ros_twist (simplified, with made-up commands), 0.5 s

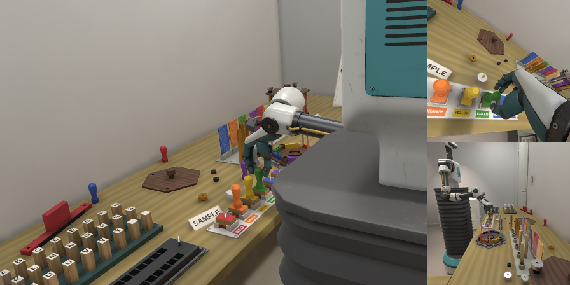R 460 -407 86, -1 -1 -100, 94 -33 0, 32, tips 15 23 124, 24 70 125, 6 70 125, -10 40 66, -22 39 59. Base. Camera -100 547 546, 56 -76 -32, -82 -56 -10

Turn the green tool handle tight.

twist: {linear: {x: -0.001, y: 0.001, z: -0.001}, angular: {x: 0.00, y: 0.00, z: 1.70}}
gripper: {position: 0.033}
thumb: {thumb_x: 0.000, thumb_y: 0.000, thumb_z: 0.000}
index: {index_x: 0.000, index_y: 0.000, index_z: 0.000}
middle: {middle_x: 0.000, middle_y: 0.000, middle_z: 0.000}
ring: {ring_x: 0.000, ring_y: 0.000, ring_z: 0.000}
little: {little_x: 0.000, little_y: 0.000, little_z: 0.000}
cmd_vel: {linear: {x: 0.000, y: 0.000}, angular: {z: 0.000}}
